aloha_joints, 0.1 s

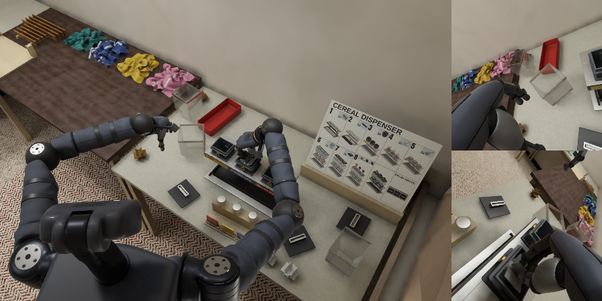R joints 62 34 -45 62 82 -82 -61, 650 -248 227, 6 -9 -99, 25 96 -7, 0, tips 14 40 124, 23 55 125, 6 51 125, -10 43 56, -22 42 51. L joints 94 25 -95 86 61 -69 66, 651 69 308, 0 1 -100, -100 3 0, 77, tips 15 -1 124, 24 -92 126, 6 -93 126, -10 -40 66, -22 -39 59. Torso joints 734. Base. Camera -195 -320 1337, 61 11 -78, 12 -99 -5
[1.649, 0.438, -1.659, 1.500, 1.059, -1.212, 1.145, 0.80, 0.015, -0.001, 0.124, 0.024, -0.092, 0.126, 0.006, -0.093, 0.126, -0.010, -0.040, 0.066, -0.022, -0.039, 0.059, 1.086, 0.591, -0.778, 1.078, 1.428, -1.430, -1.071, 0.00, 0.014, 0.040, 0.124, 0.023, 0.055, 0.125, 0.006, 0.051, 0.125, -0.010, 0.043, 0.056, -0.022, 0.042, 0.051, 0.734, 0.000, 0.000, 0.000]

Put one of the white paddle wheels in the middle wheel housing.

[1.649, 0.438, -1.659, 1.500, 1.059, -1.212, 1.145, 0.80, 0.015, -0.001, 0.124, 0.024, -0.092, 0.126, 0.006, -0.093, 0.125, -0.010, -0.041, 0.065, -0.021, -0.039, 0.059, 1.079, 0.589, -0.778, 1.070, 1.426, -1.423, -1.081, 0.00, 0.011, 0.055, 0.118, 0.022, 0.049, 0.123, 0.005, 0.042, 0.120, -0.011, 0.043, 0.056, -0.022, 0.042, 0.050, 0.734, 0.000, 0.000, 0.000]
